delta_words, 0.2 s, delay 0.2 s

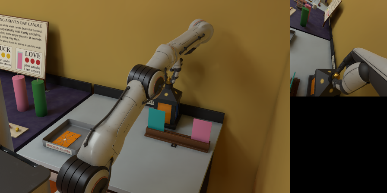R 141 567 1311, -1 100 -1, -61 0 79, 8, tips 21 47 176, 22 91 177, 9 62 100, -14 57 90, -30 56 81. Base. Camera 1667, 2 45 89, 100 -4 0

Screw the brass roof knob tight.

R left 1 cw 18 close 8t501512496i501488496m500500493r500501493l500502495 B500500500
